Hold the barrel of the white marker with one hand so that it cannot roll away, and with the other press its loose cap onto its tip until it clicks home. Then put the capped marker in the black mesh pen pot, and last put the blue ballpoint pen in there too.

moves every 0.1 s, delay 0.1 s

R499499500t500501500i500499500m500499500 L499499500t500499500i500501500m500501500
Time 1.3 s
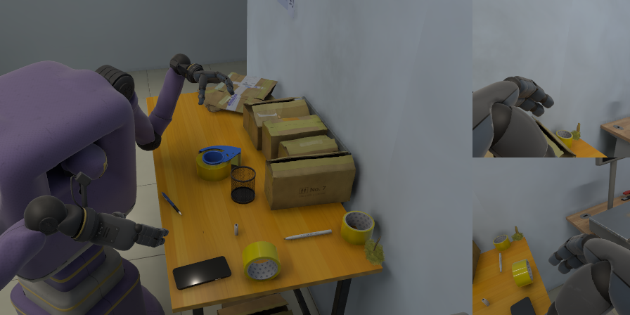C535 R445660420526565572589514456082t517489604i526592607m507592607e356671370 L480655561521552417408539500082t517511604i526408607m507408607e417708582

R499498505499499499500t500511501i500488500m500488500 L504497495503501499500t500489501i500512500m500512500
R500496512496498498500 L512495486507503498500
R501495519494496497500t500515501i500488500m500488500 L520494477511505497500t500485501i500512500m500512500
R502494523493495496500t500513500i500489500m500489500 L525493472514506496500t500487500i500511500m500511500
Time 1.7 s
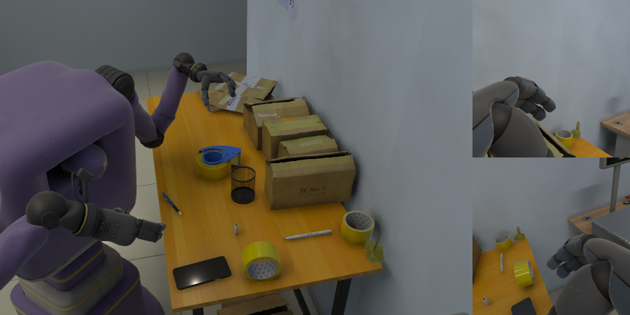C535 R446659424525568569590509458065t517500605i526581607m507581607e359670370 L485654555519560422409540508065t517500605i526419607m507419607e422705586

R502493526492495496500t500513500i500488500m500488500 L528492469516507496500t500487500i500512500m500512500
R502493528491495495500t500506500i500488500m500488500 L528491467516507496500t500494500i500510500m500510500
R502493529491494495500t500505500i500495500m500495500 L528491467516507495500t500495500i500505500m500505500
R502493528491494495500t500501500i500499500m500500499 L528492467516507495500t500496500m500501500
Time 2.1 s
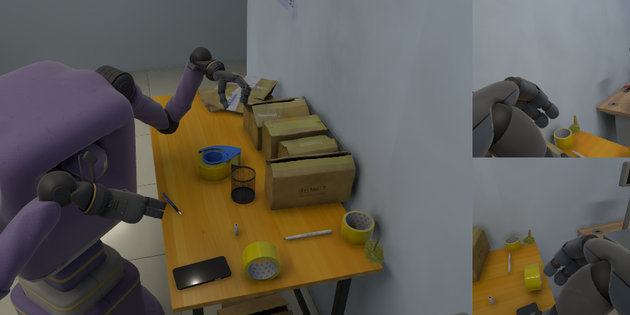C535 R447656438525575561594496466041t517511606i526568607m507568607e368668373 L499652539515578439414541531042t517489606i526431607m507431607e436693594

R503494528491494495500t500510499i500494499m500498499 L528492466516507495500t501485498i500509498m500504499
R503496527491494495500t500502500i500498500m500498500 L527493466516507495500t500496499i500505499m500503499
R504497524491495496500t501511498i500491498m500494499 L524495469515506495500t501488498i500511498m500506499
R505499521492496496500t500498500i500500501m500500501 L519497473513506496500t499507501i500498501m500498501
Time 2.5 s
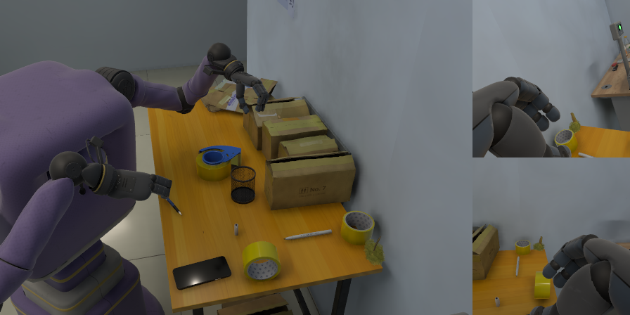C535 R449655448525581553596487474033t517516605i526566606m507566606e378665378 L510651527515588456420537547029t517480604i526436606m507436606e451674599

R505501518493496496500i500501500m500501500 L516498476512506496500e520455506
R505502516494496496500 L515499478511505496500i500495501m500495501e519465498
R505503515495496497500 L514501480510504497500e521485485
R506503515494496497500 L513502480510505497500e524501473
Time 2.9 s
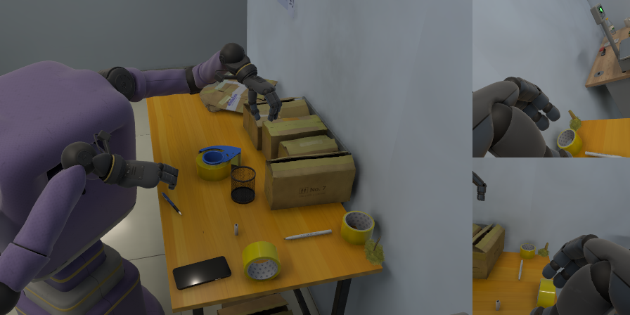C535 R452657455527584547596479482036t517515605i526566606m507566606e384664382 L518652519516594471425531559038t516486606i526433607m507433607e460660598

R509506517493495496500 L513505477512506496500e526507464
R511509519492494496500 L515506473514507495500
R513512519491494495500 L515509472516507495500
R515514519491495495500 L514512472517507495500
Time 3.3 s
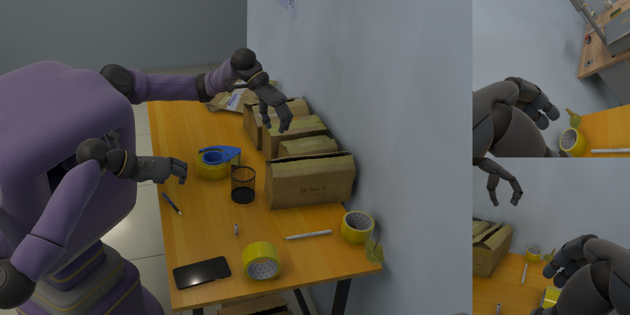C535 R458661463529588538596472493036t517515605i526567606m507567606e390663387 L525656509520597489433521571039t516487606i526432607m507432607e470661582

R517517518491495495500 L512514474516507496500
R518519517491494495500 L511516475516507496500
R518520516492494495500 L510519476516507495500
R518521514492495496500e508508515 L508521477516507495500
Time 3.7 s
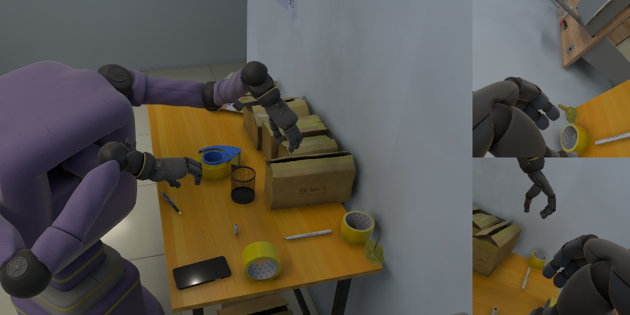C535 R467671471533590528593464507036t517514605i526567606m507567606e395664394 L532666497527595514443504582039t516487606i526432607m507432607e477661567

R519521513492495496500 L508522478516507495500
R519521514492495495500 L508523478516507495500
R518521513493495495500 L507525478516507495500
R518520512493495496500 L507524478516507496500
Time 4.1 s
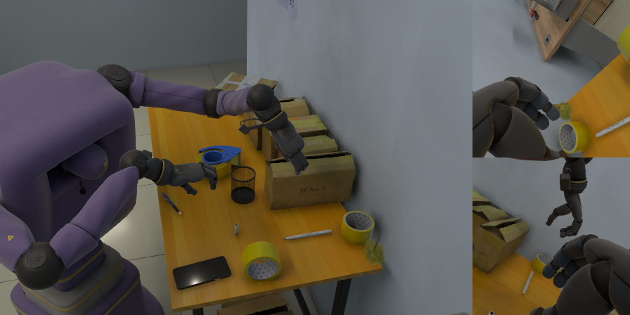C535 R475680476536591520590460517036t517514605i526567606m507567606e399667401 L536675490534589531451488586039t516487606i526432607m507432607e479661555

R516518511493496496500 L507523479515507496500
R514515510494496496500 L506521481514507496500
R510512508495497497500 L504517485511505496500
R507508506496498498500 L502511489508503497500
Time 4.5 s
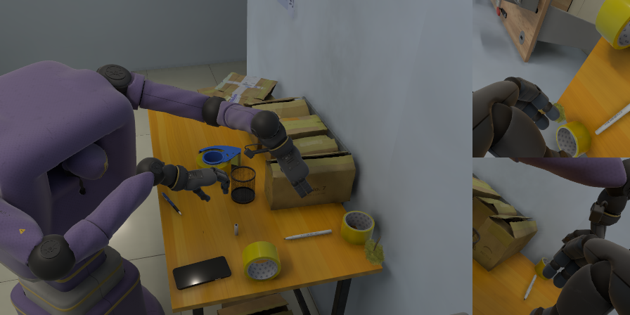C535 R483687481540591514587458526036t517514605i526567606m507567606e401667406 L540685482542578545458472587039t516487606i526432607m507432607e479661544

R503505504 L500506494505502498500
hold
hold
hold
hold
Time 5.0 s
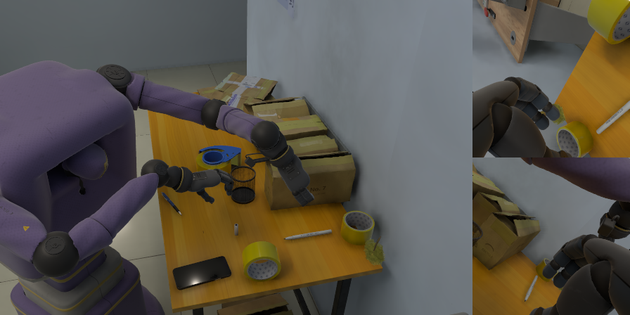C535 R484689482540591513586458527036t517514605i526567606m507567606e402668408 L540687481544576548459469586039t516487606i526432607m507432607e479661542

hold
hold
R498497499 L498497500
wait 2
L498498499
hold
R499499500 L498500500
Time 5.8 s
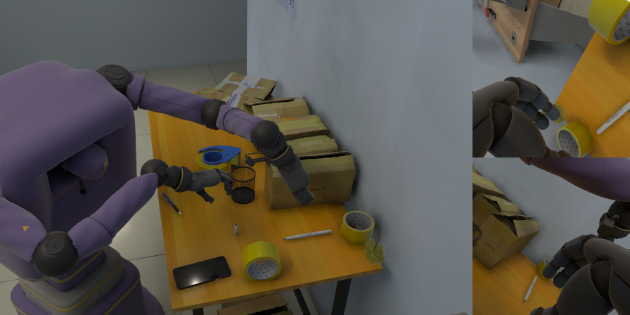C535 R484689481540591513586458527036t517514605i526567606m507567606e402667407 L540686481544576548459469586039t516487606i526432607m507432607e479661542

R499505500e503500497 L499506500500500501500e500511496
R499514500e507503493 L499514500e501524494
R499521498e508509492 L499522499e502532494
R500524499e508513493 L500525500e502533496
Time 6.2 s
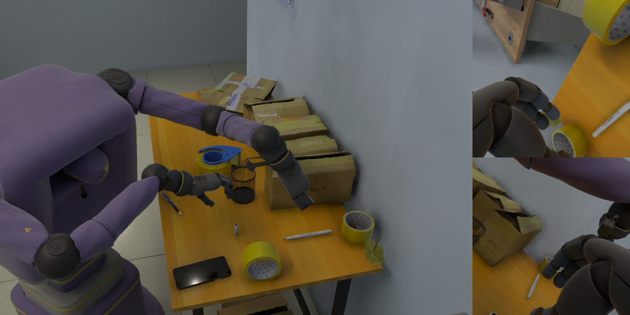C535 R484696481540591513586458527036t517514605i526567606m507567606e404669405 L540695480543576548460469586039t516487606i526432607m507432607e480670541

R499523500e508515494 L498523500e503531496
R498520500e508516494 L498520500e503529496
R498518499e508515494 L499518500e504527496
R498518500e508515495 L498518500e504528497
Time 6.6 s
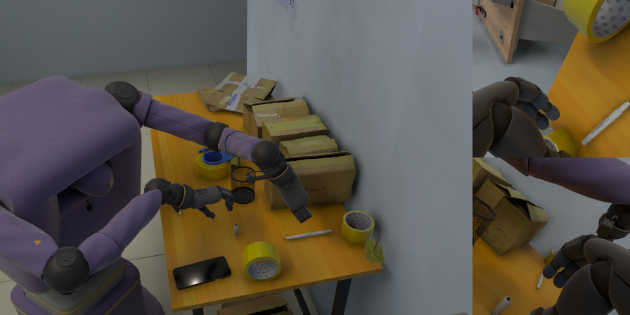C535 R484705481540591513586458527036t517514605i526567606m507567606e408676403 L540704480544576548460469586039t516487606i526432607m507432607e481684540

R498518501e509514495 L498517501e504528497
R498513501e510511495 L498512501e505526496
Re508504495 L498503501e504518495
hold
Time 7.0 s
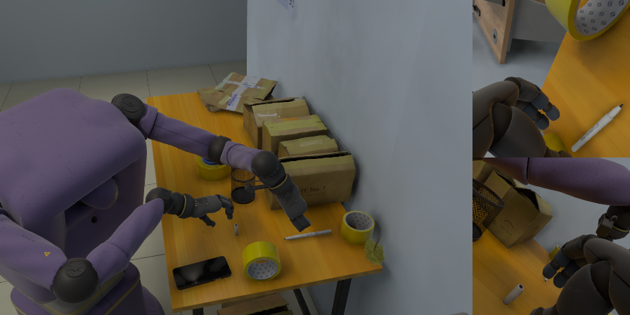C535 R484711481540591513586458527036t517514605i526567606m507567606e412681401 L540710481543576548460469586039t516487606i526432607m507432607e483695539

hold
hold
L499500499500500500500
L499500499t500503500i500502500m500502500
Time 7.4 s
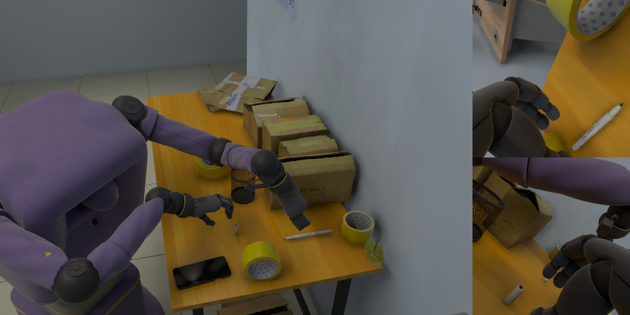C535 R484711481540591513586458527036t517514605i526567606m507567606e412680401 L540709481544576548460469586039t516487606i526432607m507432607e483695539

Lt500511500i500511501m500511501
Li500516496m500516496
Li500517495m500517495
Li500516494m500516494
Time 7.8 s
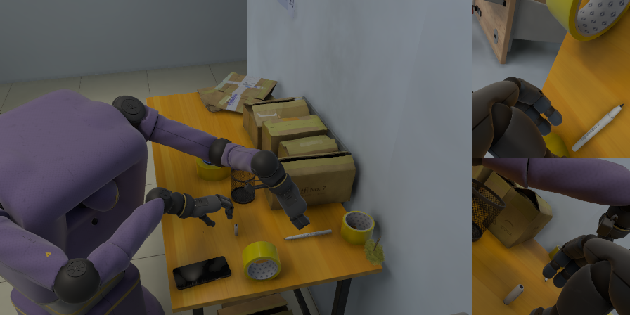C535 R484711481540591513586458527036t517514605i526567606m507567606e412680401 L540709481544576548460469586034t516497606i526446604m507446604e483695539

Li500514495m500514495
Li500512495m500512495
Li500510495m500511495
hold
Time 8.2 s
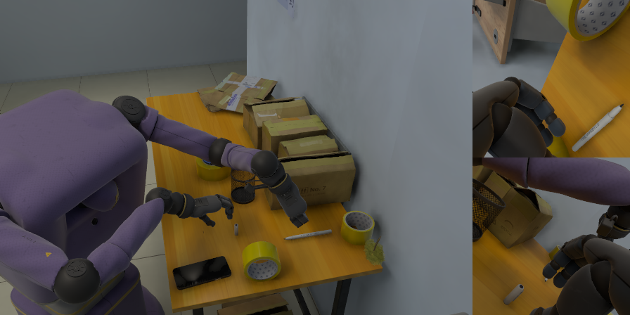C535 R484711481540591513586458527036t517514605i526567606m507567606e412680401 L540709481544576548460469586019t516498606i526463598m507463598e483695539

Lm500504498
hold
hold
R503501503499500503500 L500504500499500505500
R509504507498500506500 L501510500498500510500
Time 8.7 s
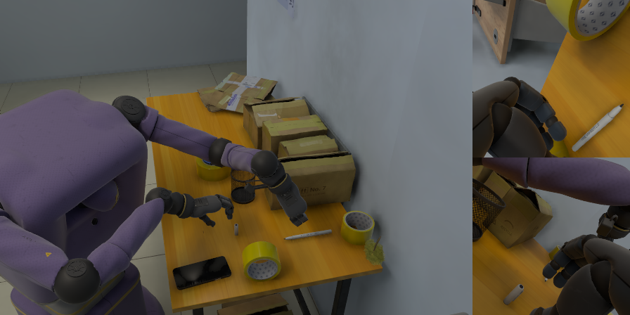C535 R484711482540591513587458527036t517514605i526567606m507567606e412680402 L540709481543577548460469586017t516498606i526465597m507465597e483695539

R514506510497500509500 L503515500497500514500
R516508510497500510500 L503518500496500517500
R516508510497500510500 L503519500496500519500
R515508510497500510500 L503520499496500519500
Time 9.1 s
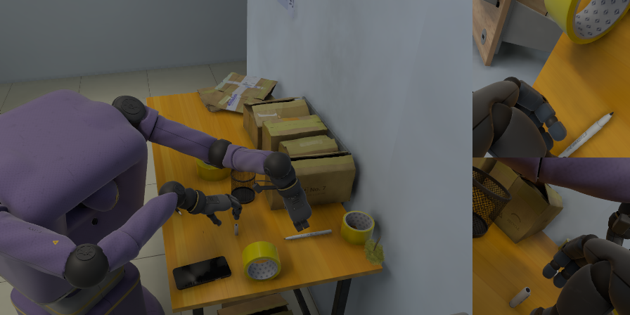C535 R490715486527596508592472529036t517514605i526567606m507567606e417675412 L541717481524587544467465588017t516498606i526465597m507465597e483694535

R510510508498500507500 L503520499496500518500
R506513505499500504500 L503520499496500517500
R502514502 L502521499497500514500
R499512500e499513505 L501521500497500511500
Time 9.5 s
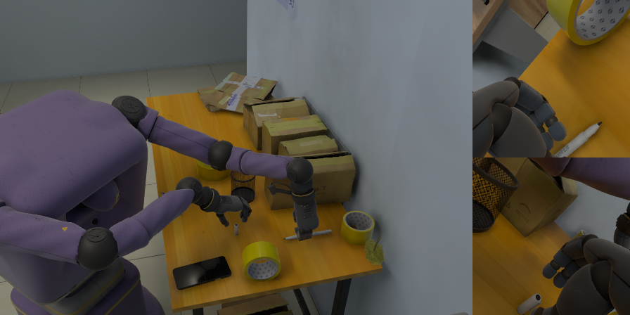C535 R495721489517598506594482530036t517514605i526567606m507567606e419676419 L543727480499592538477462590017t516498606i526465597m507465597e484690527

R498512500500500500500e497516503 L499519500
R498511500e497514503 L498515500500500501500
R498506500e498509502 L498508501
hold
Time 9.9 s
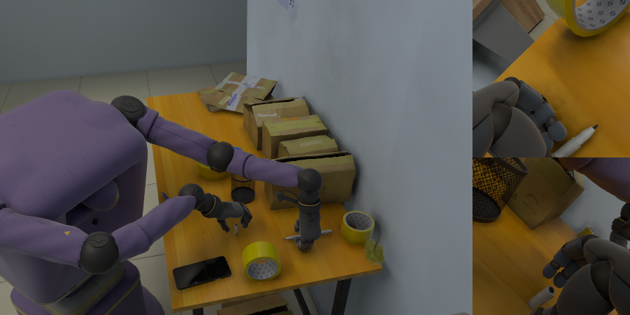C535 R494726489517598506594482530036t517514605i526567606m507567606e418681420 L543735480492593537480462590017t516498606i526465597m507465597e483689524

hold
hold
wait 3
L497498501
hold
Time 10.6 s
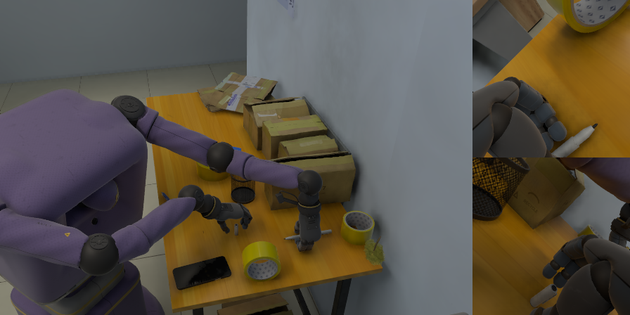C535 R494726489517598506594482530036t517514605i526567606m507567606e418681420 L543735481492593537479462590017t516498606i526465597m507465597e483689525

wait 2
L498499500
L498500500
L498500500
Li500498501
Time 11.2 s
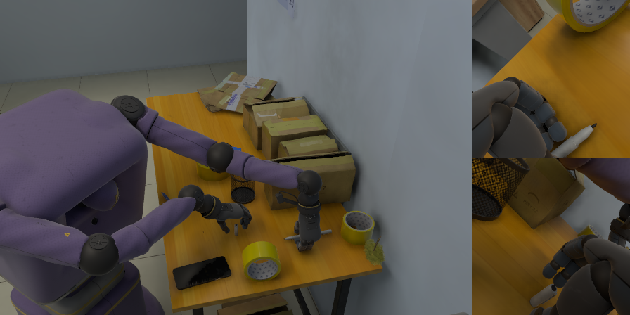C535 R494726489517598506594482530036t517514605i526567606m507567606e418681420 L543736481492593537479462590016t516498606i526466596m507466596e483689524

Li500497502
Li500496503m500499502
Lt501486500i500495504m500498502
Lt501476500i500494505m500498503
Li500493505
Lt500478498
Lt500476496i500494503
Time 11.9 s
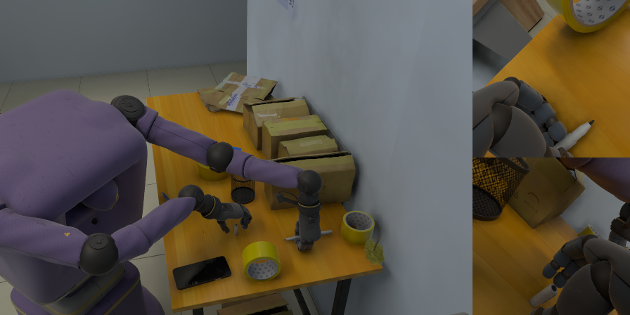C535 R494726489517598506594482530036t517514605i526567606m507567606e418681420 L543735481492593537479462590005t517485607i526464598m507464598e483689524

Lt499476495i500495502m500502499
Lt498477495i500497500m500504497
Li500500498m500507494
Lt498478495i500502497m500510493
